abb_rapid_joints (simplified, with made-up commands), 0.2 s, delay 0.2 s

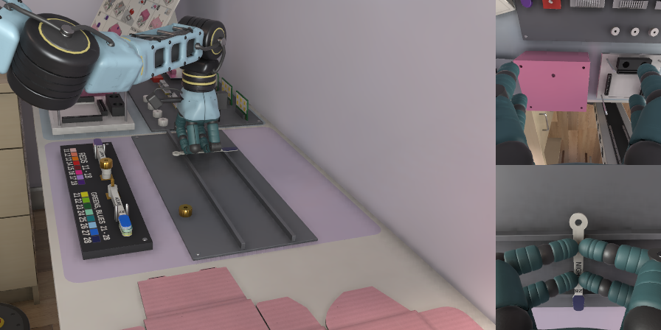R joints 56 28 -63 75 59 -90 -49, 540 -166 787, 0 0 -100, 2 100 0, 0, tips 19 -8 108, 19 8 108, -19 8 109, -19 -8 109. L joints 106 51 -95 94 -80 97 -47, 498 247 1023, 0 0 -100, 0 -100 0, 112, tips 19 66 131, 19 -66 131, -19 -66 131, -19 66 131. Torso joints 664. Base. Camera 243 -1046 1216, 38 82 -43, 92 -38 8
T_ROB_R: MoveAbsJ [55.8,27.9,-62.8,75.0,58.7,-90.3,-49.2], v10, fine, tool0;
T_ROB_R: g_MoveTo 0.0;
T_ROB_R: Set_thumb [18.6,-7.6,108.5];
T_ROB_R: Set_index [18.6,8.2,108.5];
T_ROB_R: Set_middle [-18.6,8.0,108.8];
T_ROB_R: Set_ring [-18.6,-7.8,108.7];
T_ROB_L: MoveAbsJ [105.8,51.3,-94.5,94.2,-79.6,97.0,-46.8], v10, fine, tool0;
T_ROB_L: g_MoveTo 111.7;
T_ROB_L: Set_thumb [18.6,66.1,131.0];
T_ROB_L: Set_index [18.6,-66.1,131.0];
T_ROB_L: Set_middle [-18.6,-66.1,131.0];
T_ROB_L: Set_ring [-18.6,66.1,131.0];
Set_torso [663.8];
Set_base [0.0,0.0,0.0];

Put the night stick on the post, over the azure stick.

T_ROB_R: MoveAbsJ [51.9,37.5,-57.6,90.2,60.3,-95.9,-29.2], v400, fine, tool0;
T_ROB_R: Set_thumb [18.6,-4.6,106.6];
T_ROB_R: Set_index [18.6,4.2,105.5];
T_ROB_R: Set_middle [-18.6,3.8,105.7];
T_ROB_R: Set_ring [-18.6,-3.8,105.7];
T_ROB_L: MoveAbsJ [105.9,51.4,-94.5,94.4,-79.5,97.0,-46.7], v10, fine, tool0;
Set_base [0.0,0.3,0.0];
